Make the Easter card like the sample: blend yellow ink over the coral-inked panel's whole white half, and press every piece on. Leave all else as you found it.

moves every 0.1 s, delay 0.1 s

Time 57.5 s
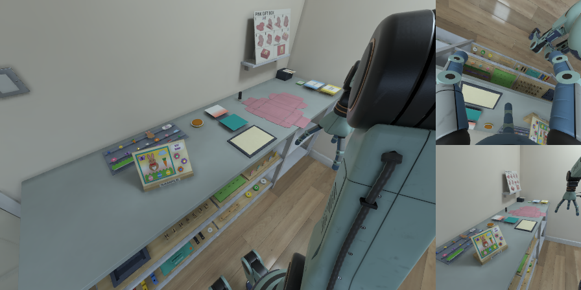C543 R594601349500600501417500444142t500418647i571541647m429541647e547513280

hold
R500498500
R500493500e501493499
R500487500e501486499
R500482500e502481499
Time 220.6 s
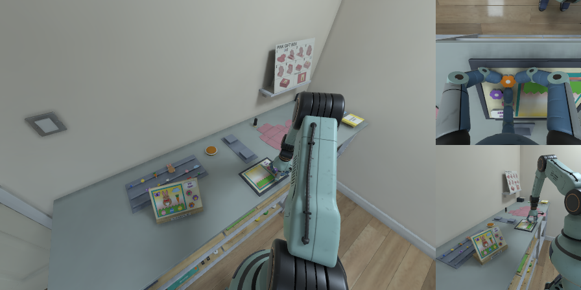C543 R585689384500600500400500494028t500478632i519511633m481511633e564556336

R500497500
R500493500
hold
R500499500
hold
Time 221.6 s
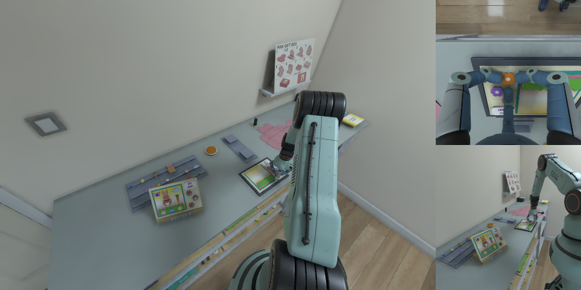C543 R585687384500600500400500494021t500482633i516509633m484509633e564555335

Rt500504500i496497500m505497500
Rt500504500i496497500m505497500
Rt500504500i495498500m505497500
Rt500505500i495498500m505497500
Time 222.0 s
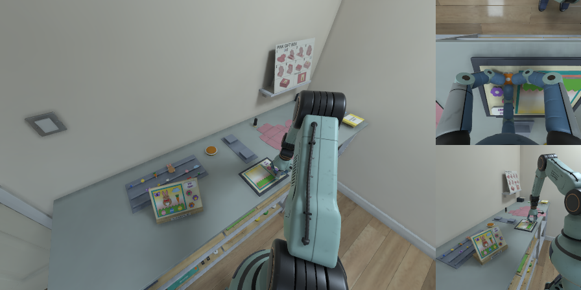C543 R585687384500600500400500494009t500487633i511506633m490506633e564555335

Rt500505500i495498500m505497500
Rt500505500i495497500m505497499
Rt500505500i495497500
Rt500503498i497498498m504498497
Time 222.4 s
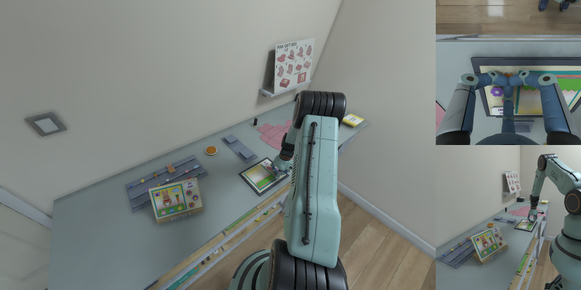C543 R585687384500600500400500494000t500492634i507504634m494504634e564555335

R500501500t500503497i496498496m506497496
R500504501t500504497i496497496
R500506501
R500505500m505497497
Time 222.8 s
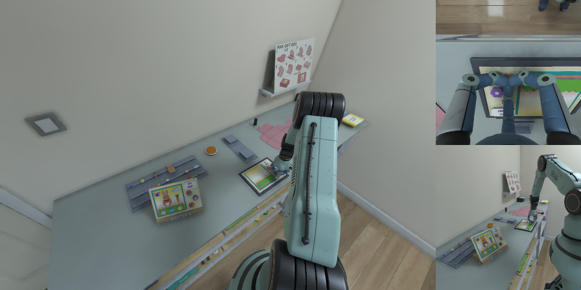C543 R585688384500600500400500494000t500493633i507504633m495504633e564556336

R500505500
Rt500508495i490494493m510493492
Rt500512491i484491487m516490486
R500505500t500514490i481489484m519489483
hold
R500501499m518489484
R500496499
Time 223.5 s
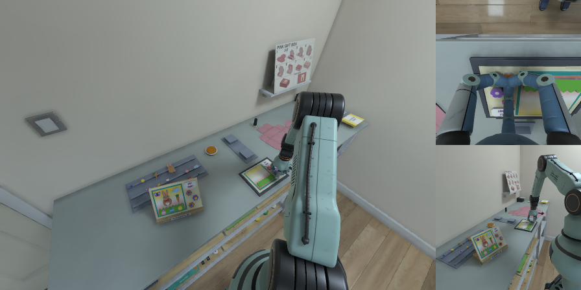C543 R585688384500600500400500494000t500494632i506503632m495503632e564556336

R500494500
R500495500t500513490
hold
hold
